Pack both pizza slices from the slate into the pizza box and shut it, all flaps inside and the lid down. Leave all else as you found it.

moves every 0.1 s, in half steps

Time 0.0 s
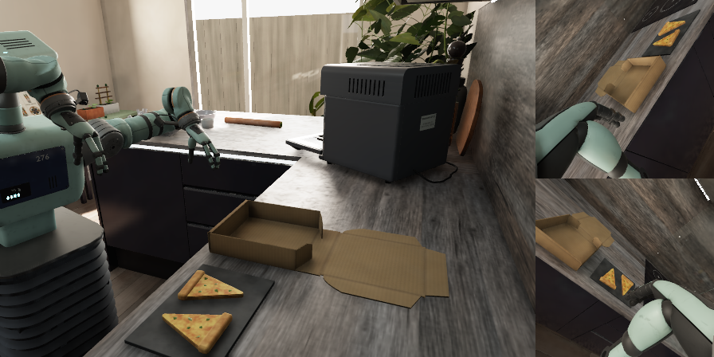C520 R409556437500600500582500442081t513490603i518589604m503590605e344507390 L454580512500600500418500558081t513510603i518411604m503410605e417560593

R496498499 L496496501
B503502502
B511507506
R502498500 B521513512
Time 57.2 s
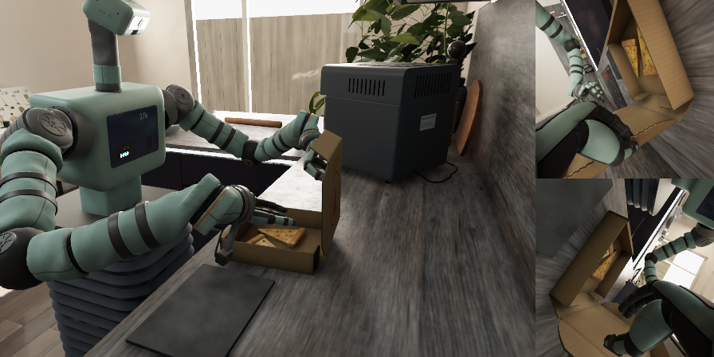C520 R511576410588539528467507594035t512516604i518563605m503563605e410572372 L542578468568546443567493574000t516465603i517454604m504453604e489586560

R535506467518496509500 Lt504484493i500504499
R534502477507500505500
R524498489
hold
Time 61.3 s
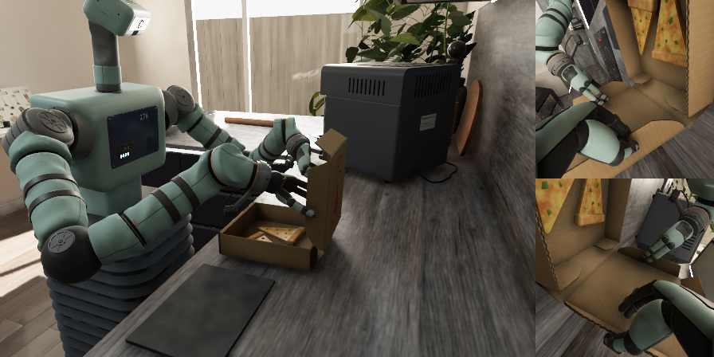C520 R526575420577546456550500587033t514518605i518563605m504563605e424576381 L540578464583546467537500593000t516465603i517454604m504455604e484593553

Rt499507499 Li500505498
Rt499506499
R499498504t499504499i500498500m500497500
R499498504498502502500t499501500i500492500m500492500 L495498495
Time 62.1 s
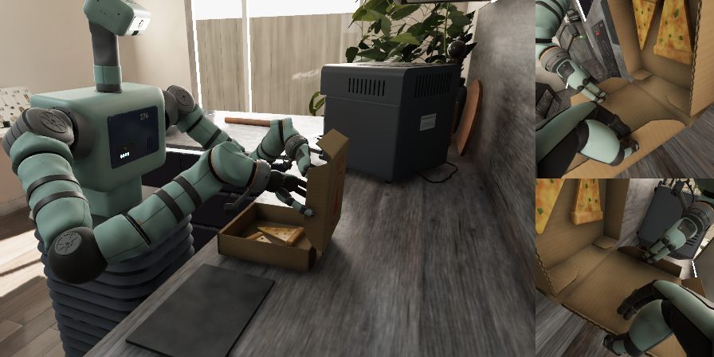C520 R526575421574546451555500584028t513518604i518557605m504559605e425578383 L541578462584546472532500595000t516465603i518454604m504455604e483594550

R499498506500508502500t501521495m500497499 L496500491
R499498506500506502500t501519495i500493498m500495499 L497500492500498500500
Rt501517495i500495499m500495499 L495500493t503484492i499506498
R499498504498502500500t501516495i500496499
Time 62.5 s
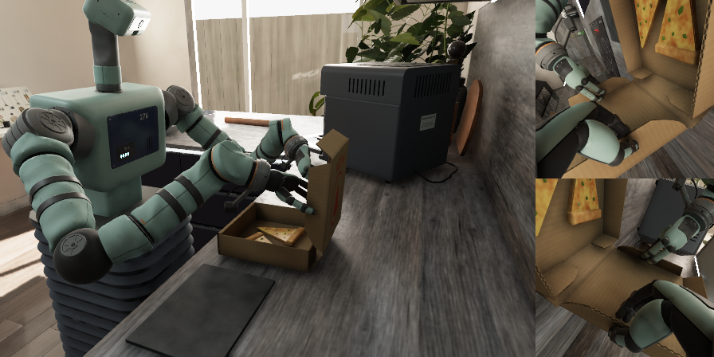C520 R526575421572546449558500582012t514527603i518549603m504554604e426579385 L541578461585546474530500595000t516465603i517453604m504455604e483594548

Rt501515495i500497499m500497499
Rt501515495i500497499m500497499 L495498497
Rm500497500 Li500506498
Ri500498500
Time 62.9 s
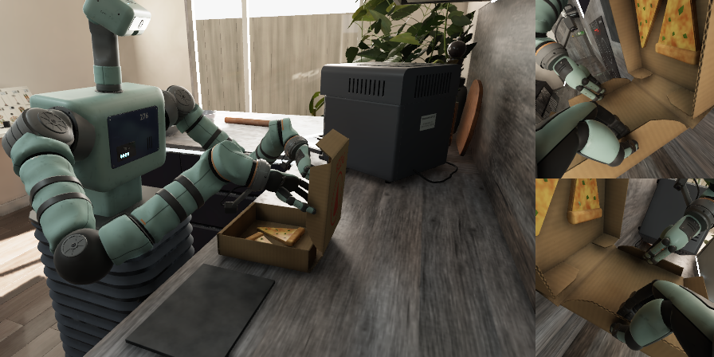C520 R525576421572546448558500581004t514531602i518545602m504550603e426579385 L541578461585546474530500595000t516464602i517453605m504455604e483594548

Rt500513496i500498500m500498500
Rt500510497i500500501m500499500
Rt500512496i500499500m500499500
Rt500512495i500498499m500499500
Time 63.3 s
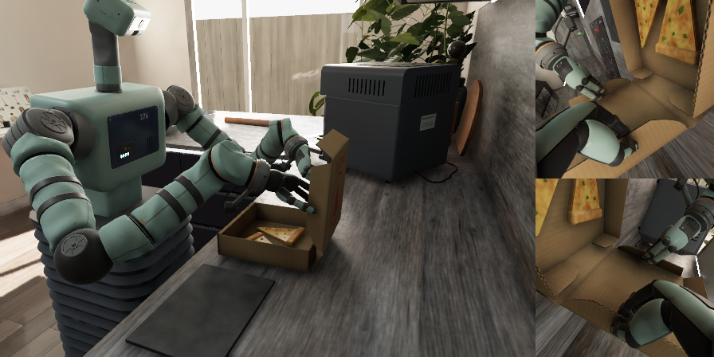C520 R525576421572546448558500581002t514532603i518545602m504549603e426579385 L541578461585546474530500595000t516464602i517453605m504455604e483594548

Rt501514495i499496499m500497500
hold
Rt501514495
Rt501515495i500496499m500498500
Rt501515494i500495498
Rm500498499
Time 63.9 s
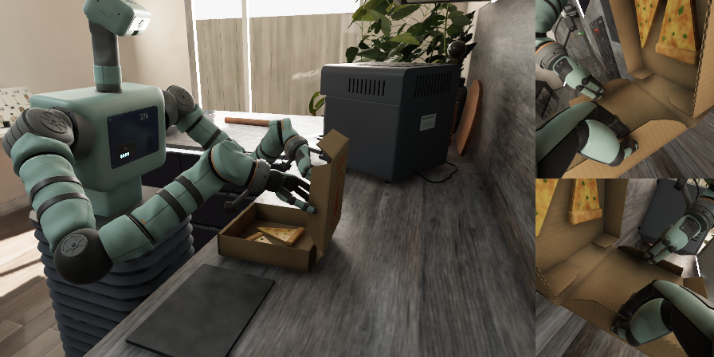C520 R525576421572546448558500581000t514533603i517544603m504546603e426579385 L541578461585546474530500595000t516464602i517453605m504455604e483594548

Rt501516494i500494498
R489502506497500494500 L486502499496500491500
R473510507490500481500m500499500 L472504501492500477500
R457516512487500472500 L457510508488500470500t503485493i500506497m500504498
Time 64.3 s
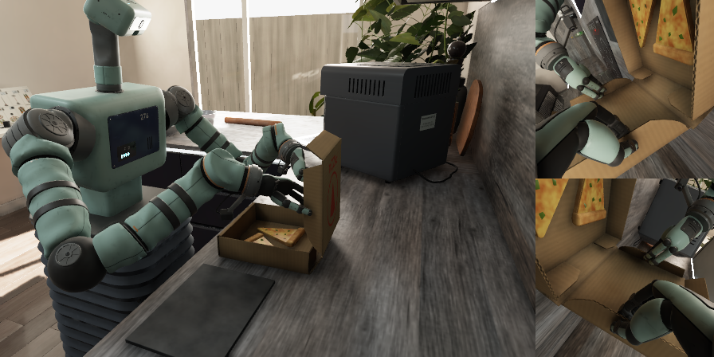C520 R522577422576536446558498581000t514533604i517544603m504545603e422583385 L537578461589535472530500596000t516464602i517453605m504455604e480598550

R451518519488500466500 L450514513486500466500
R449520522492498467500 L450518517486500470500
R453522521495498474500t501516493 L452520517490500477500e431540525
R457524520499498482500 L456522514491502485500e440532519
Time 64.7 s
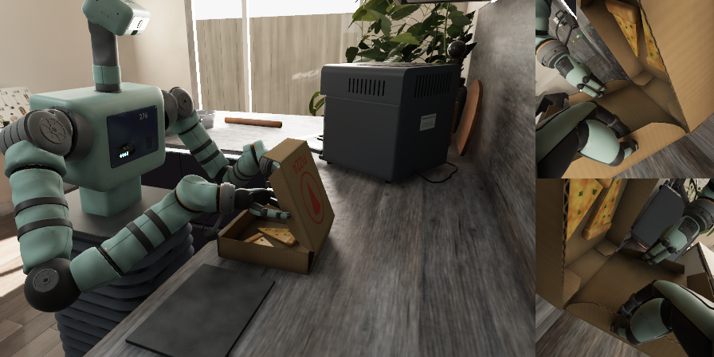C520 R511581426583516446556489582000t514533604i517544603m504545603e408596389 L527582465594514470530502595000t516464602i517453604m504455603e465608556

R461524517502496487500 L459520512494502491500e451524521
R464524513499492492500 L466520512499504494500
R469522510493486497500 L472518511501506496500
R472526505484478503500i500493497 L476522513505510495500
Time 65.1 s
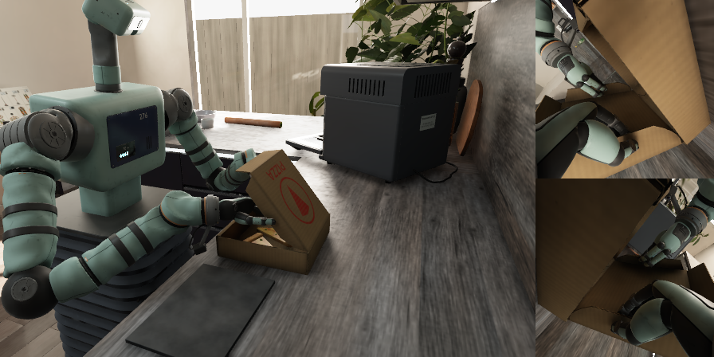C520 R504586428588510453548488587000t513533604i517544604m504545603e397600389 L520586468594510467533501594000t516464602i517453604m504456603e458611561

R475528498475470509500 L480524514511514494500
R483526495472470511500 L486522513515514493500
R489520494472476511500m500500501 L494516511515512493500t501485493i500507497m500501499
R495514493479484510500i499492496 L497510507509508496500
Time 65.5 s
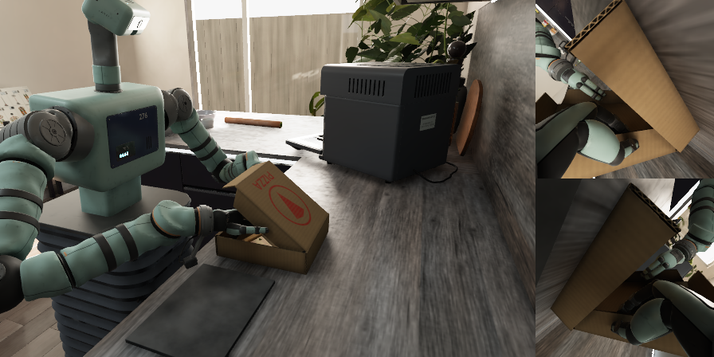C520 R500591428595508470529509595000t513534603i518545604m504545604e394586376 L518591470591509460541490590000t517464602i517453604m504456603e461606571

R499506496491494506500
Rm500498498 Lt500487494i500508497
hold
Rt502514494m500499499 Lt499487494
Rt501507497i500496498 L498498502t500494498i500504499m500501500
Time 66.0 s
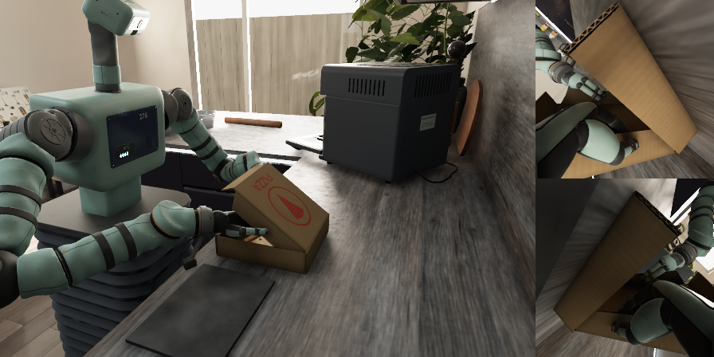C520 R500591428595509471528511595000t513534603i517545604m504545603e395582373 L518592470591509459542489590000t517463602i517452605m504456603e462605572

R500500498t500499500i500501500m500500501 Lt501500500i499500500m500499500
R499500496m500501501 L500498502t500501500i500499500
Rt500499500i500502500m500502500 L501498504t500501500i500498500m500498500
R497498496498500500500t500499500i500503500m500503500 L497496505t500501499i500497500m500497500
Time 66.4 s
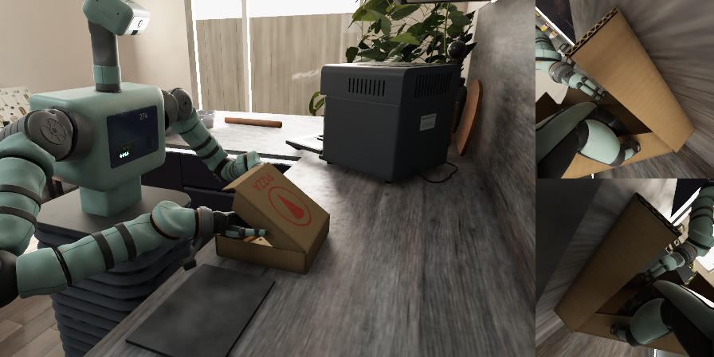C520 R500591427595509471528511595003t513531604i517546604m504546604e395582373 L518592471591509459542489590002t517468603i517451605m504454603e462605573

R494498499t501498499i500504500m500504500 L492496503t500501499i500496500m500496500
R485498505502500500500t500490500i500511501m500511501 L483498507498500500500t498510500i500490500m500489501
R473500509508500499500t501482500i500516502m500516501 L472500513494502503500t497519501i501485501m500486502
R458502516511502496500t500480500i500518501m500515501 L459500522489504506500t496523501i501484501m499485502
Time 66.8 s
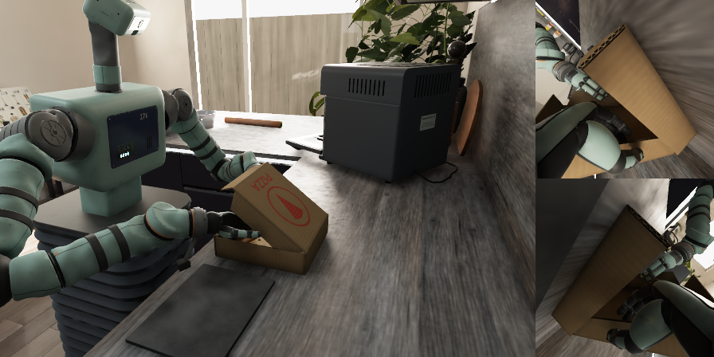C520 R497592428595510472527509596021t513522604i517556605m504556605e391583374 L515592473590510458543491590020t516476604i517442605m504445604e459606575

R447504522515502495500t500487501i500512501m500513501 L449502532485506509500t497515501m499487502
R447504522515500495500 L449502532485506509500t498506500
R457502518513500495500 L456502526487504506500m500495500
R469498498509500504500i500501500 L479500528496502509500
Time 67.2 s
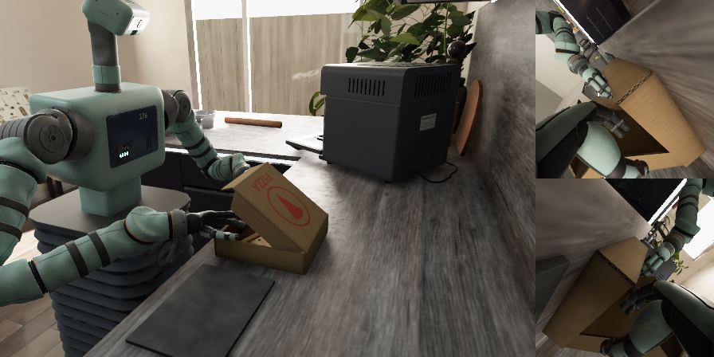C520 R485593432596511473528497596046t513509605i517568606m504568605e379591379 L504593479588511454546504589046t513490604i518431606m503432605e450606584

R478496471505502515500 L507496537506500513500e508478533
R486490446503504526500 L528488550516496521500e532458541
R489484429504504534500 L536478562522496529500e557432553
R514478432508504541500 L531458549523494538500e582420536
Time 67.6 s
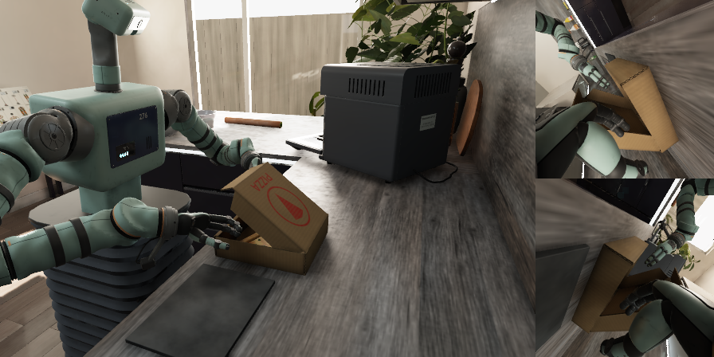C520 R483592419590533471530500595046t513509605i517568606m504568605e378573368 L509591491584534458544502590046t513490604i518431606m504432605e456596594

R553470447515506548500 L522436522524488551500
R583464454518506552500 L517420503522486555500
R594464458518506552500 L513414494523486557500
R598460472519508549500e615404517 L508416488523486557500
